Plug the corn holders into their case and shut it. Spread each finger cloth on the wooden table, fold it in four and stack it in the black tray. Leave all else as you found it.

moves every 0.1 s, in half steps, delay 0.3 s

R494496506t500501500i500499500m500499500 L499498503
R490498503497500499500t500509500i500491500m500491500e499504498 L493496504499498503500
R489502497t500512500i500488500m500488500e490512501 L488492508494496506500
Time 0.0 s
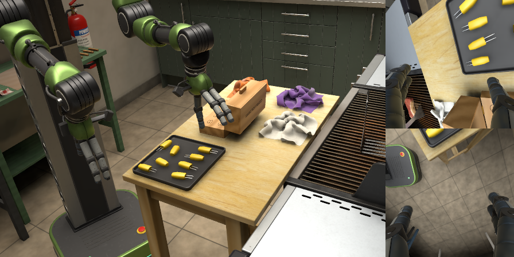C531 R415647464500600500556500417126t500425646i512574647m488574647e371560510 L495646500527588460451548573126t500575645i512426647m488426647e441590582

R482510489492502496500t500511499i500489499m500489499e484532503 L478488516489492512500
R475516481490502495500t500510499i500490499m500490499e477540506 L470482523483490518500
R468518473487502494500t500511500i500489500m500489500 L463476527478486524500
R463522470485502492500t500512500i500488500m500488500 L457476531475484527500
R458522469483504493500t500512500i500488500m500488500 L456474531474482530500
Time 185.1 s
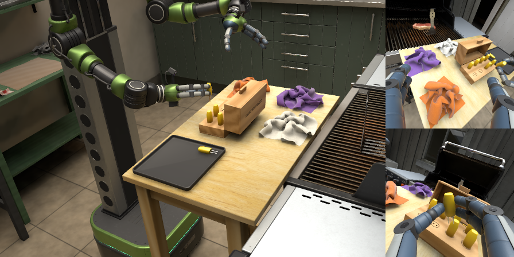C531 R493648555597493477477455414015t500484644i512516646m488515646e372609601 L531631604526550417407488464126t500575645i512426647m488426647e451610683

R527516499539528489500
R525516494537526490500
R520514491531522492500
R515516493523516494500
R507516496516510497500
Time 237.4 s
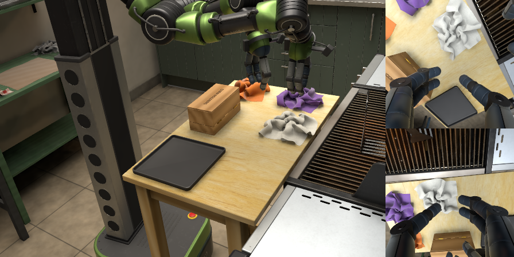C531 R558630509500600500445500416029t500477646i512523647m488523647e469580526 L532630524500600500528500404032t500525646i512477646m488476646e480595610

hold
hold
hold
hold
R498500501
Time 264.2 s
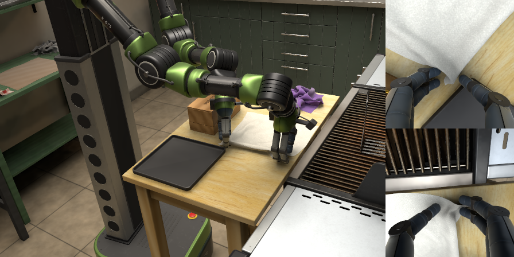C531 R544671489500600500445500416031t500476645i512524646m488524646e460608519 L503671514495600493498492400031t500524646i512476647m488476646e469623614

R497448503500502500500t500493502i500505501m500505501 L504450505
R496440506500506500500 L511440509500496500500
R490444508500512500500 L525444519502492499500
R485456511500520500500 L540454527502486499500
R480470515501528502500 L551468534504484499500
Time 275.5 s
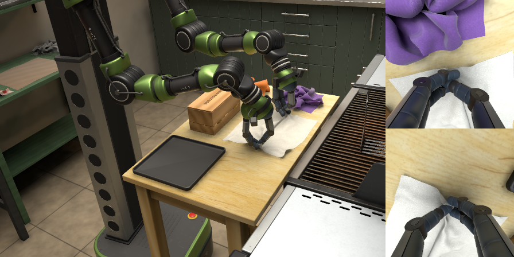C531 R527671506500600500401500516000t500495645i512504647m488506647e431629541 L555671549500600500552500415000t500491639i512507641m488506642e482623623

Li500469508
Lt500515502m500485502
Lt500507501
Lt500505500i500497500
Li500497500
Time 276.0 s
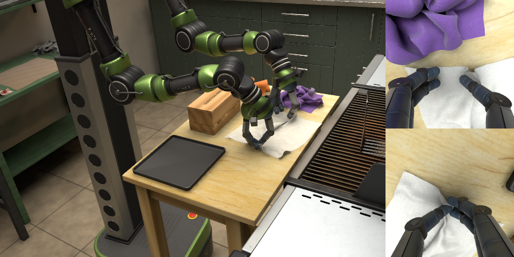C531 R527671506500600500401500516000t500495645i512504647m488506647e431629541 L555671549500600500552500415036t500527645i512473646m488475646e482623623

hold
Lt500501500
Lt500499500
hold
Lt500495500i500503500m500503500
Lt500492498i500506499m500506499
Lt500492498i500507499m500507499
Lt500495499
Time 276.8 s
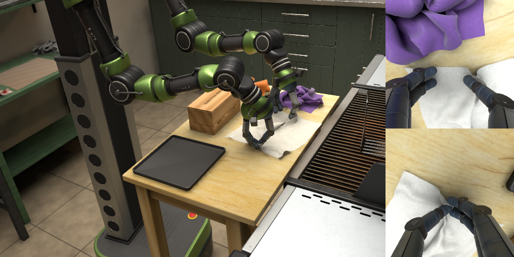C531 R527671506500600500401500516000t500495645i512504647m488506647e431629541 L555671549500600500552500415044t500532645i512470646m488471646e482623623

Lt500506502i500495501m500495501
Lt500507502i500494501
hold
Lt500503500
Lt500502500
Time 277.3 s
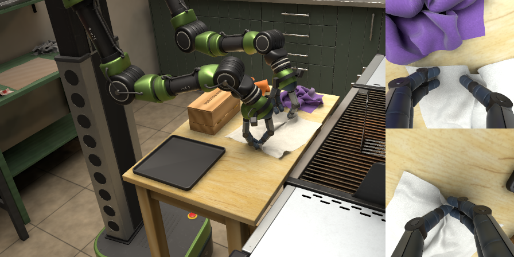C531 R527671506500600500401500516000t500495645i512504647m488506647e431629541 L555671549500600500552500415036t500527645i512474646m488474646e482623623

Lt500502500
Lt500501500
Lm500498500
Li500498500
hold
Lt500499500i500498501
hold
Lm500499500
hold
Lm500501500
L497500503t500498500i500502500m500503500
L489500506t500493499i500505499m500505499
L482500510t500486497i500511498m500510498
L475498513t500484495i500513497m500512497
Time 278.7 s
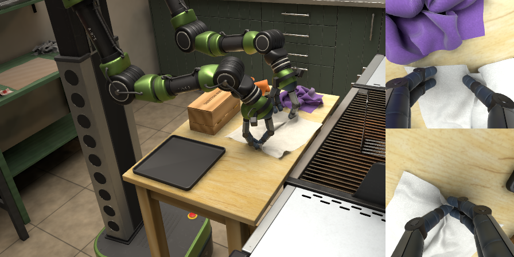C531 R527671506500600500401500516000t500495645i512504647m488506647e431629541 L555671549500600500552500415043t500531645i512470647m488470647e483623623

L473498513t500491498i500508499m500508499
L471498514t500511503i500493502m500494502
L471498514i500490502m500491502
L469500514499500498500
L477500512
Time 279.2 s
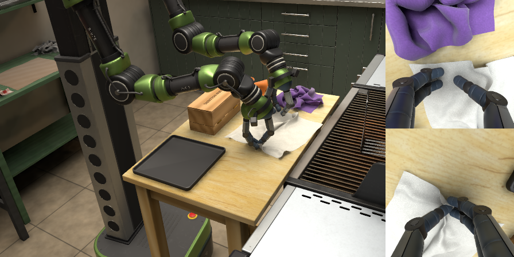C531 R527671506500600500401500516000t500495645i512504647m488506647e431629541 L551671551500600500552500415016t500515642i512482645m488482644e480625625

Li500498500
hold
Li500498501
hold
Li500498501m500499501
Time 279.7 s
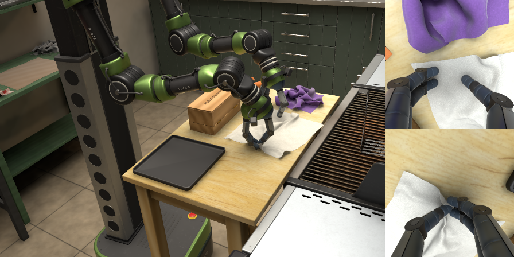C531 R527671506500600500401500516000t500495645i512504647m488506647e431629541 L546671553501600500552499415039t500529646i512473646m488473646e476627628

L500494500
L504482499
L509470495i500498500
L518462490i500500499
L528466482500498500500
L542478474500496500500i500501500
L551492469500494500500
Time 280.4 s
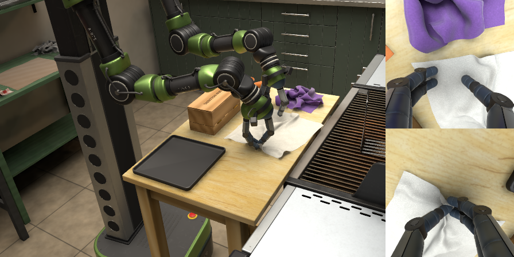C531 R527671506500600500401500516000t500495645i512504647m488506647e431629541 L547669552501600500552499415040t500529646i512471647m488472647e476627628

L552508466498494501500
L544516473
L526522483
L511526494499498498500
L502526499
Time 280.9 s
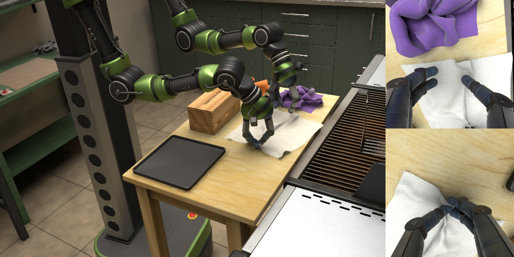C531 R527671506500600500401500516000t500495645i512504647m488506647e431629541 L556666547500600500555500416040t500529646i512472647m488472647e484622621

L499522503
hold
hold
hold
Lt500496500i500504500m500504500
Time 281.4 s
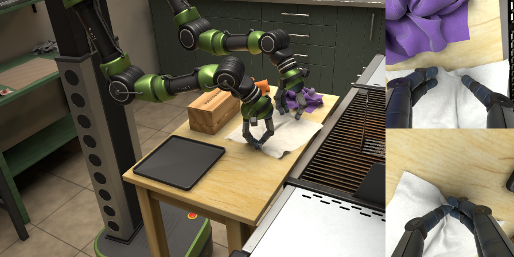C531 R527671506500600500401500516000t500495645i512504647m488506647e430629541 L559671545501600499556499417040t500529646i512472647m488472647e486620619

Lt500495500i500505500m500506500
Lt500495500i500505500
Lt500495500i500505500m500506500
Lt500495500i500505500m500505500
Lt500495500i500505500m500505500
Lt500495500i500505500m500505500
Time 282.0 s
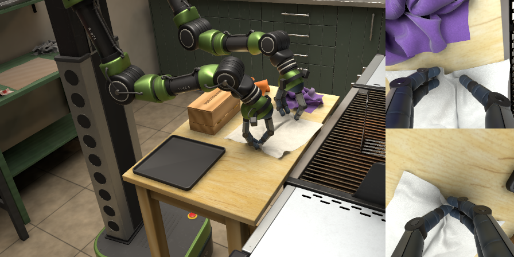C531 R527671506500600500401500516000t500495645i512504647m488506647e431629541 L559671545501600499556499417031t500525646i512476647m488476647e486620619

Lt500495500i500505500m500505500
Lt500495500i500505500m500505500
Lt500495500i500505500m500505500
L497502503t500495500i500505500m500505500
Lt500495500i500505500m500505500
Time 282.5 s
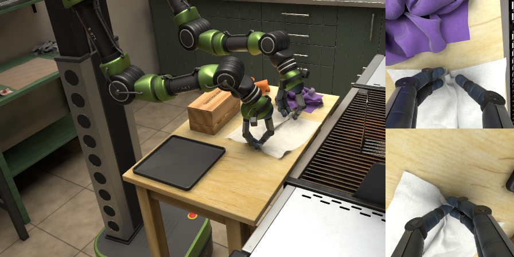C531 R527671506500600500401500516000t500495645i512504647m488506647e431629541 L559671545501600499556499417017t500517646i512483646m488483647e486620619

Lt500494500i500505500m500505500
Lt500494500i500505500m500505500
Lt500494500i500505500m500505500
Lt500494500i500505500m500505500
Lt500498499i500506500m500506500
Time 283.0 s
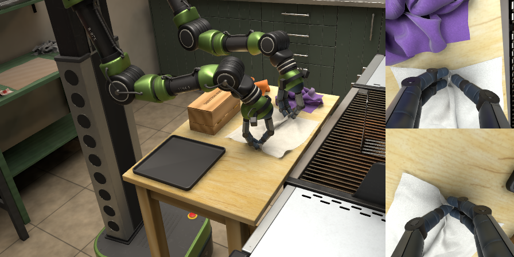C531 R527671506500600500401500516000t500495645i512504647m488506647e431629541 L559671545501600499556499417003t500510646i512490647m488490647e486620619

Li500507499m500507499
Lt500492496i500506497m500506497
Lt500478489i500514492m500514492
Lt500467480i500523487m500522487
Lt500465476i500527484m500526484
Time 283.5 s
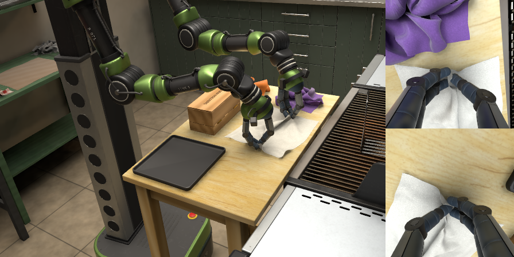C531 R527671506500600500401500516000t500495645i512504647m488506647e431629541 L559671545501600499556499417000t500509647i512494648m488494648e486620619

hold
hold
Lm500526485
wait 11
R501486497499500498500 L498492501
R504474494 L499478498499502498500
R510456491496498495500 L503460497497502497500
R511444490496498493500 L504444494496502495500
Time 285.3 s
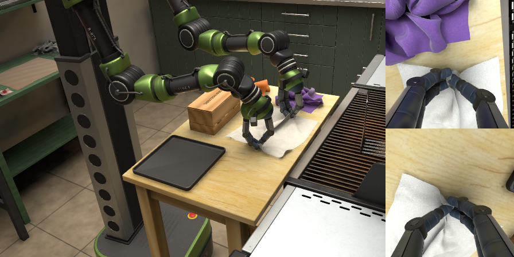C531 R527671506500600500401500516000t500495645i512504647m488506647e431629541 L559671545501600499556499417000t500505645i512495647m488495646e486620619

R513436487496498493500 L506436494496502493500
R517436486496498493500 L506434494496502493500
R520438483496498493500 L511434490496502493500
R523440482494498494500 L517436488498502494500
R529440478 L522438484498504494500
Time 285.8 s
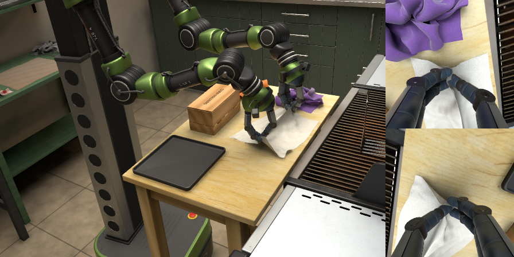C531 R529663504503600498401504515000t500495645i512504647m488506647e432629540 L560663544503600497555496416000t500505645i512495647m488495646e486620619

R530442475496498495500 L523440482498504494500
R534440474496498493500 L525442481496504493500
R534442474496498493500 L527444481496504493500
R529448478496498495500 L522450484
R523458482496498495500 L517460488496502495500
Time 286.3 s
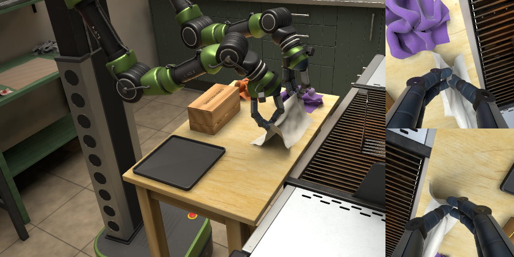C531 R535649499508600495401509513000t500495645i512504647m488506647e440625536 L565649540508600495553491415000t500505645i512495647m488495646e490617615

R513474489 L510476492
hold
hold
L499496503
hold
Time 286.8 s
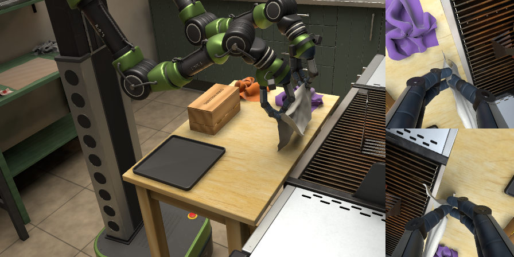C531 R541641494511599493401512512000t500496645i512504647m488506647e445623534 L569641537511599492551488415000t500505645i512495647m488495646e493614613

hold
hold
hold
hold
hold
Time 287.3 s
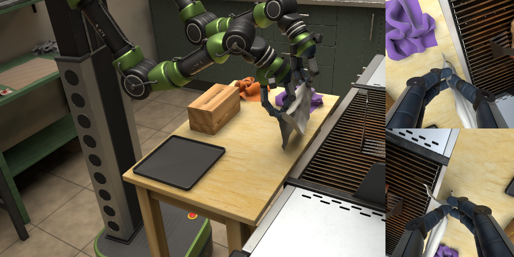C531 R541641494512599492401513512000t500496645i512504647m488506647e445623534 L569641537512599492551487415000t500505645i512495647m488495646e493614613

hold
hold
hold
hold
hold
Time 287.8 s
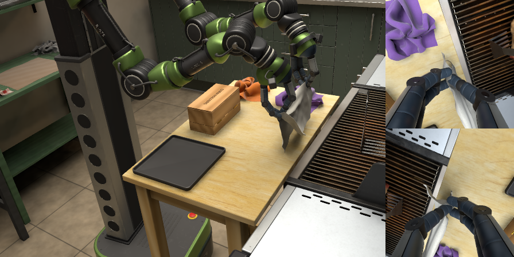C531 R541641494512599492401513512000t500496645i512504647m488506647e445623534 L569641537512599492551487415000t500505645i512495647m488495646e493614613

hold
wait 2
R493510504 L493512504499502498500
R487524511497498497500 L488526508499504496500
R476540516496496495500 L481540513498506494500
R467546521494494494500 L475546519496506493500
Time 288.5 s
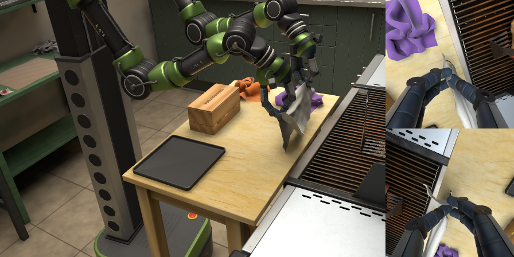C531 R541641494512599492401513512000t500496645i512504647m488506647e445623534 L569641537512599492551487415000t500505645i512495647m488495646e493614613

R460548526493496492500 L466548524495504491500
R457548529492498490500 L460548526494502489500
R455546530492498490500 L458546526492500490500
R453546530492500490500 L457544529492500490500
R454544532494500489500 L455544530492500490500
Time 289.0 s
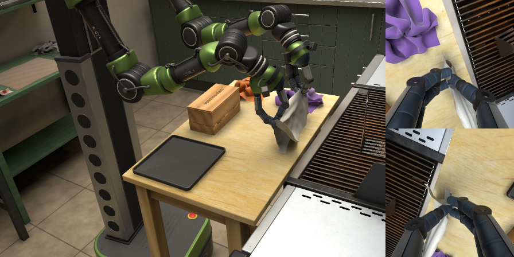C531 R536648497515598490402516509000t500496645i512504647m488506647e437627538 L566648539515598490547484413000t500505645i512495647m488495646e488619618

R454544532494500489500 L456544531494500489500
R452542533494500489500 L454542532494500489500
R450540533492500490500 L454540532492500490500
R451534531493500492500 L453536530492500490500
R455530530493500492500 L457532529493500492500
